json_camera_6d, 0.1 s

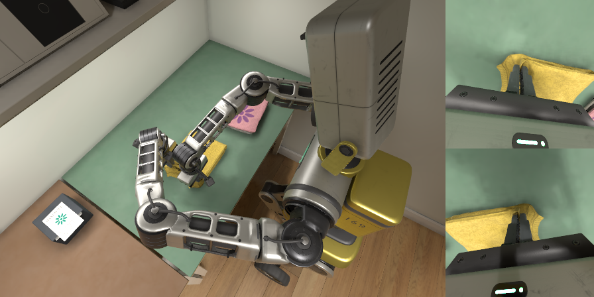R -93 110 846, 7 43 90, -49 80 -34, 3. L -204 58 880, 7 43 90, 49 -80 34, 4. Base. Camera 1595, -2 -51 -86
{"right": {"position": [-0.093, 0.110, 0.846], "rotation": [0.868, 0.419, -0.268, -0.492, 0.800, -0.344], "gripper": 0.003}, "left": {"position": [-0.204, 0.058, 0.880], "rotation": [-0.868, -0.420, 0.267, 0.492, -0.802, 0.339], "gripper": 0.004}, "base": [0.000, 0.000, 0.000]}

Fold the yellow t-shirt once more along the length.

{"right": {"position": [-0.094, 0.112, 0.845], "rotation": [0.868, 0.418, -0.269, -0.493, 0.795, -0.355], "gripper": 0.018}, "left": {"position": [-0.206, 0.059, 0.879], "rotation": [-0.868, -0.421, 0.264, 0.494, -0.793, 0.356], "gripper": 0.013}, "base": [0.000, 0.000, 0.000]}
